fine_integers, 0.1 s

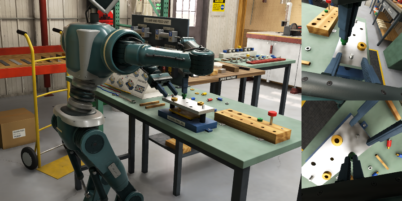R 348 -251 128, 0 0 -100, 49 87 0, 7. L 320 -186 102, -1 -88 -48, -100 1 0, 50. Base. Camera -657 -1355 506, 57 77 -28, 81 -59 3
34846,-25080,12792,-8026,-30357,-25,745,31977,-18582,10249,15626,-15757,9229,4972,0,0,0

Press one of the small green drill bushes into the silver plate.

34935,-25128,12392,-8032,-30351,-23,872,32074,-18514,9373,15831,-15888,9056,4972,17,16,2
